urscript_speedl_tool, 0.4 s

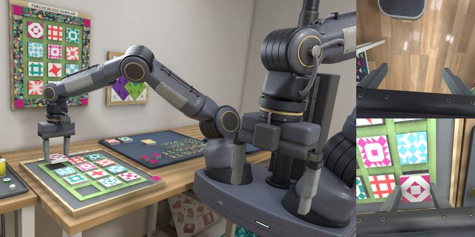R -397 359 941, 0 100 0, -70 0 -72, 56. L 166 191 427, 0 100 0, 70 0 -71, 110. Base. Camera 421, 2 19 98, 100 -9 0

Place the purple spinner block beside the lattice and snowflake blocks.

speedl(in_tool([0.000, 0.004, 0.002, 0.00, 0.00, 0.00]), a=5) # right
rq_move(137) # right
speedl(in_tool([-0.005, 0.000, 0.002, 0.00, 0.01, 0.00]), a=5) # left
rq_move(0) # left
set_base([0.000, 0.000, 0.000])
